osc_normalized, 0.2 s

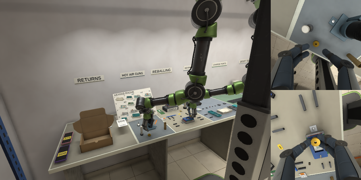R 379 -31 833, -1 0 -100, -98 18 1, 16, tips 0 -20 144, 12 12 146, -12 13 146. L 337 419 857, 0 0 -100, 43 -90 0, 34, tips 0 26 146, 12 -25 147, -12 -25 147. Base. Camera -428 755 1411, 91 -30 -28, -32 -94 -7

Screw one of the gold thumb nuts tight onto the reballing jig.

[0.000, 0.000, 0.000, 0.002, 0.000, -0.570, 0.99, 0.000, 0.000, 0.000, 0.000, 0.000, 0.000, 0.000, 0.000, 0.000, 0.000, 0.000, 0.000, 0.000, 0.000, 0.000, 0.46, 0.000, 0.000, 0.000, 0.000, 0.000, 0.000, 0.000, 0.000, 0.000, 0.000, 0.000, 0.000]
